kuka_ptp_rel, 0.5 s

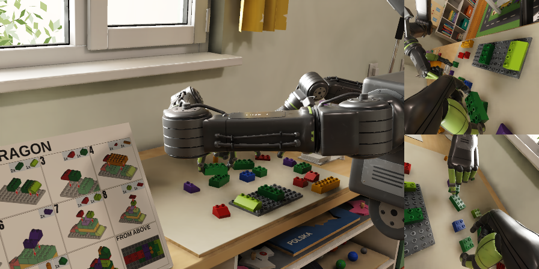R joints 68 42 -69 115 60 -70 30, 467 -80 89, 0 -1 -100, 77 64 -1, 29, tips 15 17 124, 15 77 126, 6 43 74, -10 40 66, -21 39 59. L joints 81 42 -86 89 116 -60 -87, 505 99 74, 32 -16 -93, 46 89 1, 39, tips 15 -9 124, 15 -82 125, 6 -45 63, -10 -42 56, -22 -42 51. Torso joints 296. Base. Camera -398 1085 558, 67 -69 -28, -70 -71 6

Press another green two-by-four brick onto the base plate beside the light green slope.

R: PTP_REL {A1 -0.30, A2 0.01, A3 -0.16, A4 -0.06, A5 -0.34, A6 0.27, A7 0.00}
R: GRIP(28.8)
L: PTP_REL {A1 -0.91, A2 -3.12, A3 1.57, A4 4.23, A5 5.50, A6 -21.61, A7 -25.70}
L: GRIP(24.0)
SET_torso({t1 2.7})
